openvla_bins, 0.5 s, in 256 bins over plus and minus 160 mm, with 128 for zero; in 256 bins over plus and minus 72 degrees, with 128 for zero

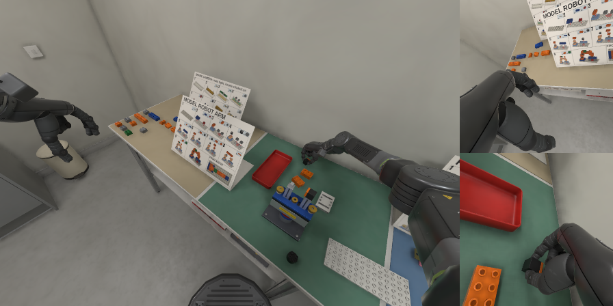R 387 37 823, 0 71 71, -46 -63 63, 6, tips 15 31 124, 17 60 125, 6 43 71, -10 40 63, -21 39 57. L -358 -25 390, 0 71 71, 0 71 -71, 76, tips 15 -1 124, 24 -92 125, 6 -92 125, -10 -40 66, -22 -39 59. Base. Head 0 45. Camera 1473, 0 -71 -71

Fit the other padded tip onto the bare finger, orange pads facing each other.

115 110 101 128 128 128 0 128 128 128 128 128 128 128 128 124 128 129 125 128 129 126 128 128 128 128 128 128 203 128 128 128 128 128 128 128 128 128 128 128 128 128 128 128 128 128 128 128 128
